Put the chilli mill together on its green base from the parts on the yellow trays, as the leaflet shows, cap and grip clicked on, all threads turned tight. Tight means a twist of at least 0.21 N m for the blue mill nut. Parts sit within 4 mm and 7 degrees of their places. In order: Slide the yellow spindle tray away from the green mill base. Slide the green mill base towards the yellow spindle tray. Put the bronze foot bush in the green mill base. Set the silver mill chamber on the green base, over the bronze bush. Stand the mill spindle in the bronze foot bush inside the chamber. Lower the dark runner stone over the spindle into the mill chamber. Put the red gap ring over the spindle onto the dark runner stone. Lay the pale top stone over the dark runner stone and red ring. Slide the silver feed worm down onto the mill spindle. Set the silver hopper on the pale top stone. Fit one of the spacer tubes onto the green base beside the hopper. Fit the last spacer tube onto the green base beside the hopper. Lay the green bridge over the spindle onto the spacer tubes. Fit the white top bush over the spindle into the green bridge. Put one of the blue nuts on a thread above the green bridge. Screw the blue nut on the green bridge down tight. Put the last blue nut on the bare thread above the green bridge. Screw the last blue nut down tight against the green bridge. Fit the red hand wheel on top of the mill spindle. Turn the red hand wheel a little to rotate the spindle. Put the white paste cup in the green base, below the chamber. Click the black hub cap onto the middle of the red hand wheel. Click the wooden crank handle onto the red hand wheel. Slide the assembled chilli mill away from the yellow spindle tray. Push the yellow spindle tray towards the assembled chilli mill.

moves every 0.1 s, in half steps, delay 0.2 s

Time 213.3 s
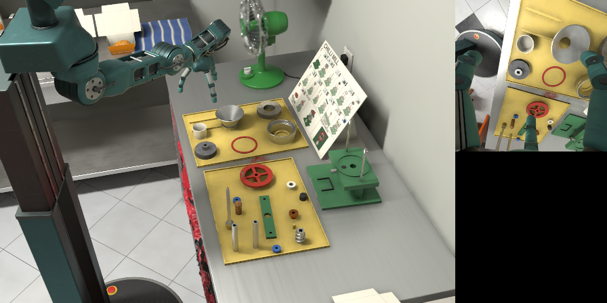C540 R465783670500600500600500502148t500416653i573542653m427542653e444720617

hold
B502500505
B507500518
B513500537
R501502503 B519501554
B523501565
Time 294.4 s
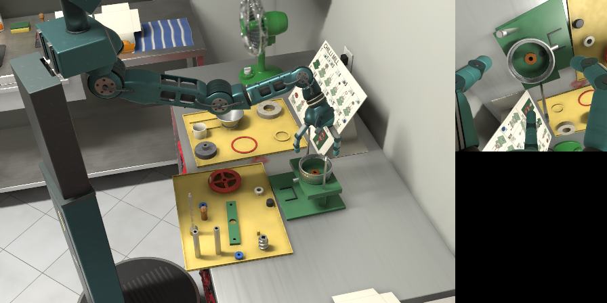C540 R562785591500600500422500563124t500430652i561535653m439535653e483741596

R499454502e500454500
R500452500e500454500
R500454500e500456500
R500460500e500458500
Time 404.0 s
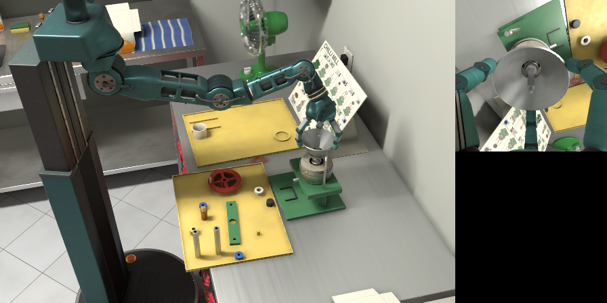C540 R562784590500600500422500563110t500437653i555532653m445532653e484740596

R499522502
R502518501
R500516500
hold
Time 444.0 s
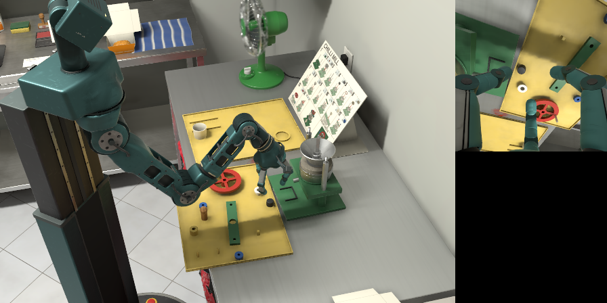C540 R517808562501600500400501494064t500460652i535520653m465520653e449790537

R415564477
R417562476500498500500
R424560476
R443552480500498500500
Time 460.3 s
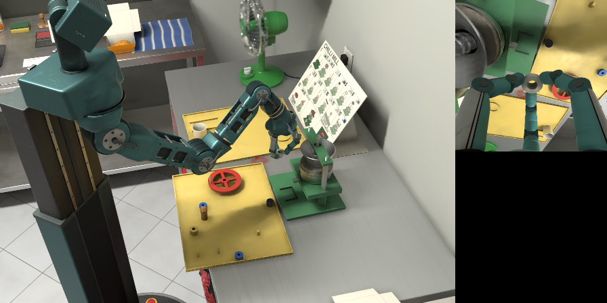C540 R535789589499600500400499498025t500480652i520511652m483510652e473764558

R581434517501484498500
R576442518501486498500
R560462515501490498500
R541484509503492499500
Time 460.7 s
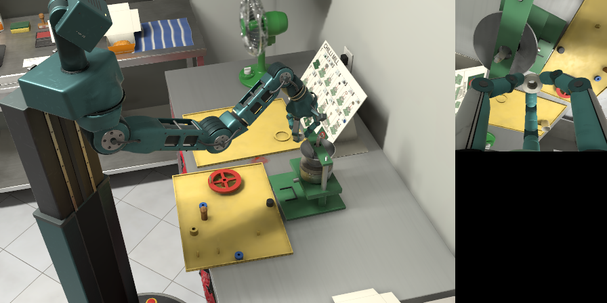C540 R551775593499600500401499486025t500480652i520511652m483510652e484743561

R519498506
R508500502
hold
hold
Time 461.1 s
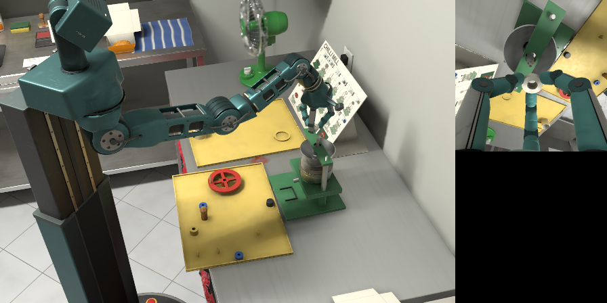C540 R559771595499600500402499481025t500480652i520511652m483510652e487735561

R510504488496500499500
R519506479
R519510479496500499500
R512514487
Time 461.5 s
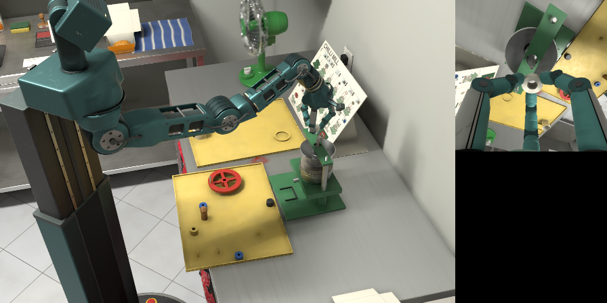C540 R561772593500600499402500481025t500480652i520511652m483510652e488733560

R504518495
R500520500
R499520502
R499520502
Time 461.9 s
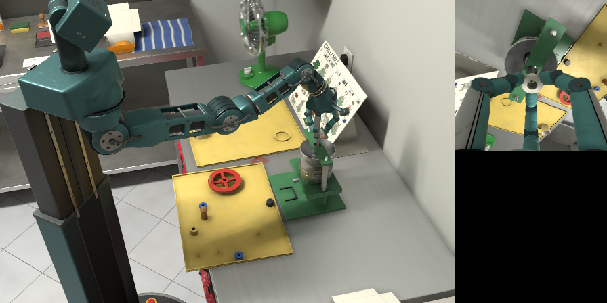C540 R562775591500600498402500481025t500480652i520511652m483510652e488734559

hold
hold
hold
R500500500
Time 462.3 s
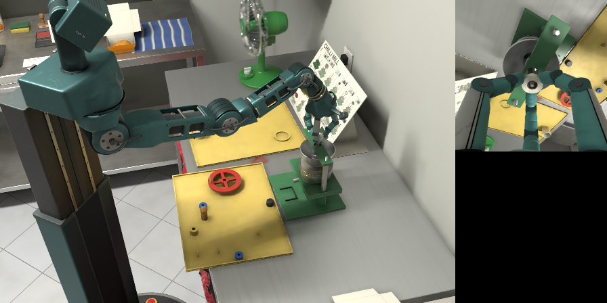C540 R562778591500600498402500481025t500480652i520511652m483510652e488735559

R500502500
R500510500
R498520499
R498526499
R498522499
R498518499
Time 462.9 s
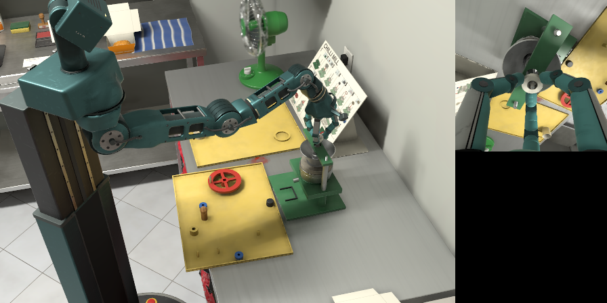C540 R562781591500600498402500481025t500480652i520511652m483510652e487737559

R500514500i486491493m513494494
R500508500i486491493m513494494
Ri486491493m513494494
R500500500i486491493m513494494
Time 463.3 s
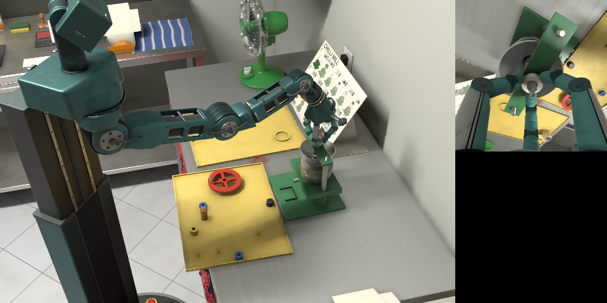C540 R562785591500600498402500481025t500480652i520511652m483510652e487738559

Ri486491493m513494494
Ri486491493m513494494
Ri486491493m513494494
R500500500i486491493m513494494
R500502500t500507497i489493495m510495496
Rt500502499i496498499m504498499
Rt500499500i501500500m499500500
Rt500499500i501501500m499501500
Rt500498500i501501500m498501500
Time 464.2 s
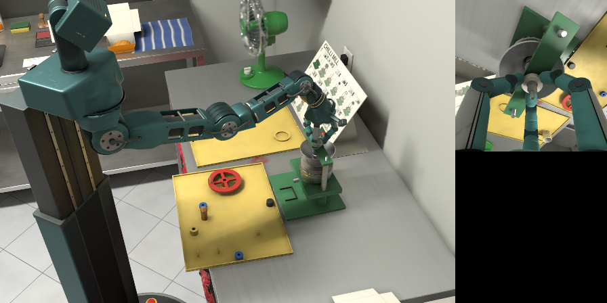C540 R562785591500600498402500481026t500479652i520512653m483510652e487738559

Rt500498500i502501500m498501500
Rt500494500i505503500m493504500
Rt500493500i507504499m491505500
Ri507504499m490506500
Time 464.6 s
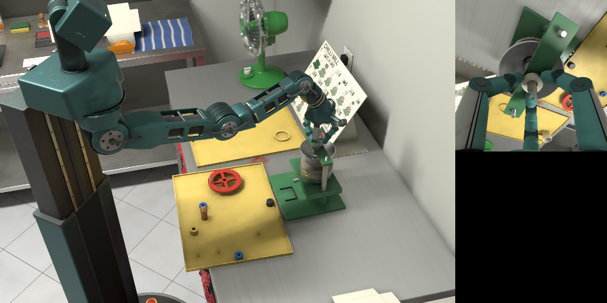C540 R562785591500600498402500481030t500477652i522513653m481511652e487738559

Ri503502500m492505501
Ri499500500
hold
Ri498499500
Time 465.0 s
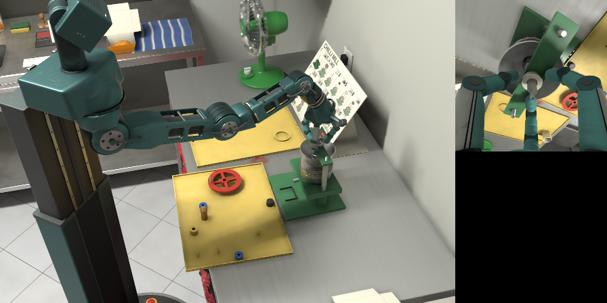C540 R562785591500600498402500481046t500470652i528516652m472516652e487738559

hold
Rm498501501
R500498500m499501501
R500478500
R496454501i499499500m500500501
R480432502500502500500t500501500i498499500m503498499
R457434503499506502500t500505498i494496498m508495497
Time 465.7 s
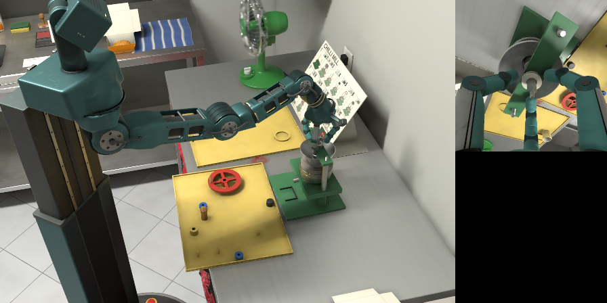C540 R562782591500600498402500481046t500470652i526515652m470517653e487737559

R429472505500510500500t500499500i501500500m501499499
R408516505500514500500t500503499i496498499m505497499
R399546502499514502500t500498501i502501501m499501501
R399550500499516502500t500499501i502501501
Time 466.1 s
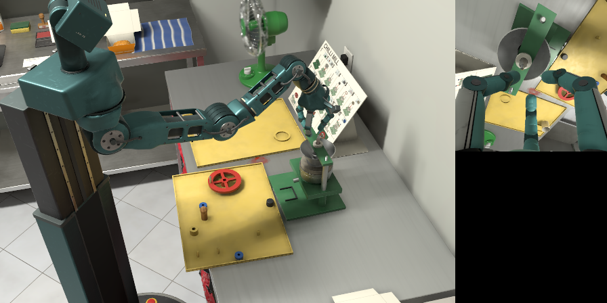C540 R552773592501600499401501486039t500472651i524514651m475514651e481748561

R400554498499516502500
R399554493499514502500
R401554490499514502500
R401554488499516502500
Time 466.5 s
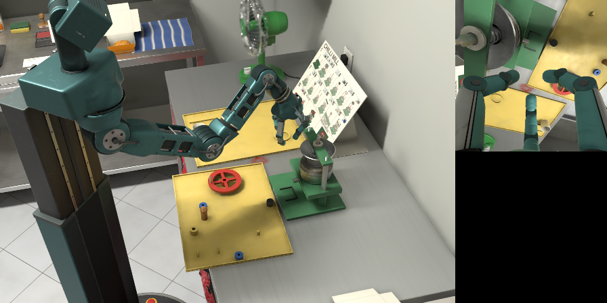C540 R531783592501600499400501496041t500471652i525514652m475515652e468767561

R402556486499516502500
R403556482499516502500
R404556478499516502500
R403554476499514502500
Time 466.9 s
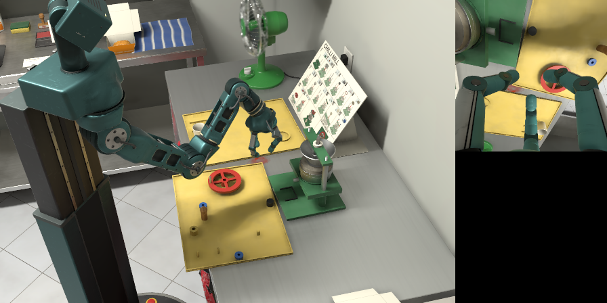C540 R511794590501600499400501507042t500471652i525515652m475515652e454781557

R406554472499514502500
R407554470499516502500
R408556467499516502500
R411554463500514500500
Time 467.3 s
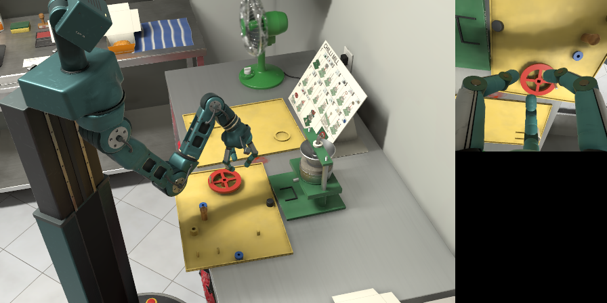C540 R492805584500600500402500517042t500471652i525515652m475515652e439791549

R414554460500514500500
R418554461499514502500
R436556469499512502500
R460556479499508502500
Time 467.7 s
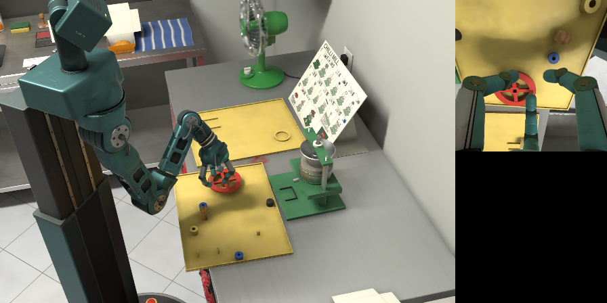C540 R473816577501600500404501528042t500471652i525515652m475515652e424798536

R482552490
R493548496
R498530499
hold
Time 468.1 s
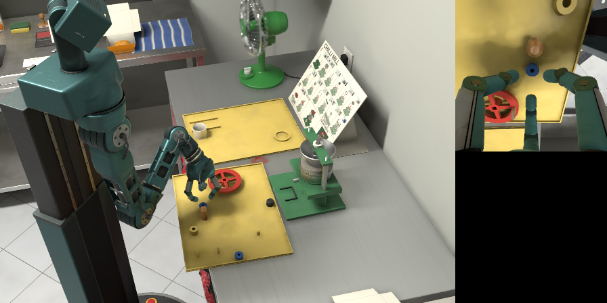C540 R466827573500600500405500532042t500471652i525515652m475515652e418799528

hold
hold
R500516500
R500534500
